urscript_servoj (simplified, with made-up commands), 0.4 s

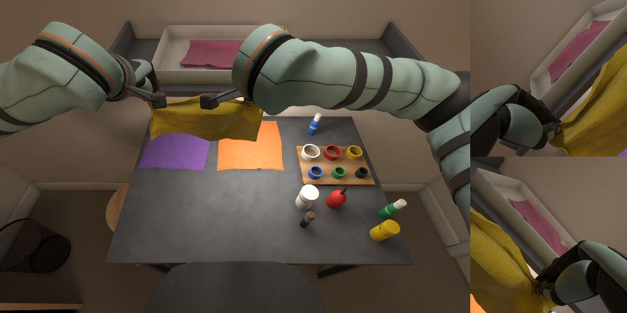R joints 80 36 -56 125 95 -142 142, 440 -29 400, 22 0 -98, 98 0 22, 0, tips 13 36 104, 19 44 106, 4 46 103. L joints 61 57 -37 136 89 -127 117, 442 163 400, 22 0 -98, -98 0 -22, 0, tips 16 -39 102, 19 -45 106, 4 -42 104. Torso joints 312. Base. Head 0 52. Camera 99 1 691, 57 0 -82, 0 -100 0
right: servoj([1.3967, 0.6286, -0.9691, 2.1748, 1.6657, -2.4700, 2.4727])
right: rq_move(255)
right: set_thumb([0.013, 0.036, 0.104])
right: set_index([0.019, 0.044, 0.106])
right: set_middle([0.004, 0.046, 0.103])
left: servoj([1.0657, 1.0032, -0.6467, 2.3770, 1.5553, -2.2158, 2.0420])
left: rq_move(255)
left: set_thumb([0.016, -0.039, 0.102])
left: set_index([0.019, -0.045, 0.106])
left: set_middle([0.004, -0.042, 0.104])
set_torso([0.312])
set_base([0.000, 0.000, 0.0000])
set_head([-0.0004, 0.9022])

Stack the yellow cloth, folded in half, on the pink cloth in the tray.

right: servoj([1.4509, 0.7169, -0.8544, 2.1681, 1.7154, -2.4635, 2.3649])
right: set_thumb([0.016, 0.063, 0.089])
right: set_index([0.015, 0.021, 0.094])
right: set_middle([0.004, 0.040, 0.100])
left: servoj([1.2602, 0.9539, -0.6634, 2.2856, 1.6548, -2.2832, 2.0868])
left: set_thumb([0.017, -0.061, 0.089])
left: set_index([0.016, -0.024, 0.095])
left: set_middle([0.004, -0.036, 0.100])
